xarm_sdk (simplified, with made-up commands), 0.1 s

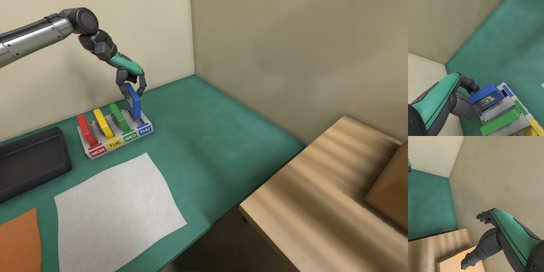R 356 -238 1312, 0 0 -100, 100 0 0, 96, tips 15 -12 123, 21 106 124, 4 106 125, -13 107 122, -28 104 102. L 612 301 976, -9 24 -97, -66 72 24, 16, tips 14 -30 124, 25 -61 126, 6 -62 125, -10 -42 56, -22 -41 51. Base. Head 6 38. Camera 148 9 1281, 69 8 -72, 10 -100 -1
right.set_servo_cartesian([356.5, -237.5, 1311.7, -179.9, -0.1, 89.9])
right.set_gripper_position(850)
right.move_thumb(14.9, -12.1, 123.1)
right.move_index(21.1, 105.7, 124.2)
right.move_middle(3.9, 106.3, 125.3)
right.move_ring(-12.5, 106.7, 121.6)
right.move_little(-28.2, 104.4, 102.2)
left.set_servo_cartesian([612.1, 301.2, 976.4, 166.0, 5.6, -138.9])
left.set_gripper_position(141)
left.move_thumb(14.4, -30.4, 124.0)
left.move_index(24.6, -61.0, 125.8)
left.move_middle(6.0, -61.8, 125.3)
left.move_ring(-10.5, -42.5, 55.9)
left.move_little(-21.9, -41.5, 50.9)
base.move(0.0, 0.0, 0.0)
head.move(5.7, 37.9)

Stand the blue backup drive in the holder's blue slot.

right.set_servo_cartesian([355.9, -237.7, 1311.8, -180.0, -0.1, 89.9])
left.set_servo_cartesian([611.7, 300.7, 973.9, 166.0, 5.7, -138.8])
left.set_gripper_position(9)
left.move_thumb(16.1, -47.4, 119.1)
left.move_index(22.8, -51.1, 122.5)
left.move_middle(5.5, -54.4, 122.2)
left.move_ring(-10.7, -42.7, 55.6)
left.move_little(-21.5, -41.4, 50.8)
base.move(-0.1, -0.1, 0.0)
head.move(5.6, 37.7)
